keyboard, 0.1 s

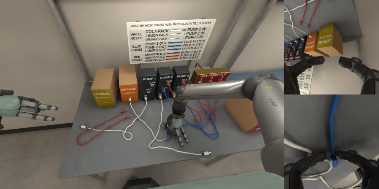R 184 731 311, -12 93 -34, 65 -19 -73, 16, tips 0 -19 129, 23 103 129, 0 15 130, -23 100 132. L -441 405 305, 31 75 59, -88 0 47, 25, tips 0 22 129, 23 -103 129, 0 -21 130, -23 -102 129. Base. Camera 738, 0 75 67, 100 0 0

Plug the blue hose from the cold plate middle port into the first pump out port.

R> z3
